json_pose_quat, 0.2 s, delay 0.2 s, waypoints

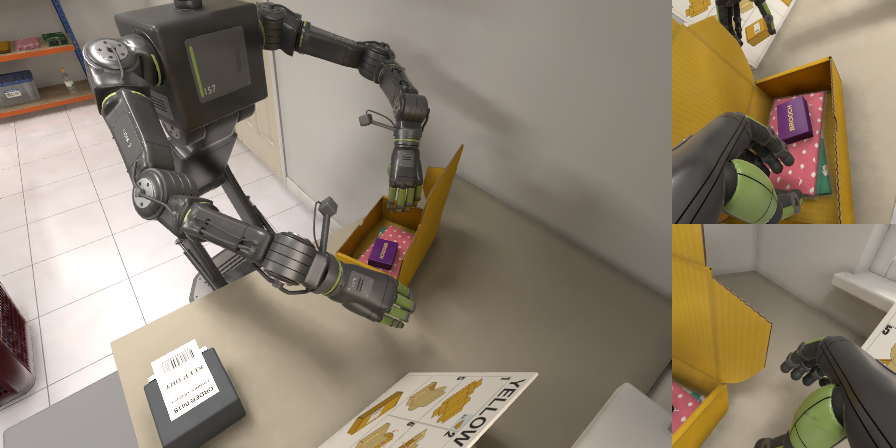R 696 -167 922, -3 47 -88, 96 26 11, 73, tips 15 3 124, 21 91 125, 4 91 125, -12 91 121, -28 93 108. L 557 96 907, -7 0 -100, -57 82 4, 25, tips 15 -27 124, 21 -66 125, 4 -67 125, -13 -68 122, -28 -70 109. Base. Camera 872 -531 1460, -46 58 -67, 79 62 0
{"right": {"position": [0.696, -0.167, 0.922], "rotation": [0.158, -0.578, -0.778, -0.187], "gripper": 0.073, "thumb": [0.015, 0.003, 0.124], "index": [0.021, 0.091, 0.125], "middle": [0.004, 0.091, 0.125], "ring": [-0.012, 0.091, 0.121], "little": [-0.028, 0.093, 0.108]}, "left": {"position": [0.557, 0.096, 0.907], "rotation": [0.034, 0.301, -0.953, -0.009], "gripper": 0.025, "thumb": [0.015, -0.027, 0.124], "index": [0.021, -0.066, 0.125], "middle": [0.004, -0.067, 0.125], "ring": [-0.013, -0.068, 0.122], "little": [-0.028, -0.070, 0.109]}, "base": [0.000, 0.000, 0.000]}

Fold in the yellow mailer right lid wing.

{"right": {"position": [0.688, -0.141, 0.917], "rotation": [0.160, -0.576, -0.779, -0.187], "gripper": 0.062, "thumb": [0.015, 0.013, 0.125], "index": [0.021, 0.084, 0.125], "middle": [0.004, 0.087, 0.125], "ring": [-0.012, 0.084, 0.121], "little": [-0.028, 0.086, 0.109]}, "left": {"position": [0.557, 0.096, 0.867], "rotation": [0.033, 0.303, -0.952, -0.009], "gripper": 0.024, "index": [0.021, -0.067, 0.125], "middle": [0.004, -0.066, 0.125]}}
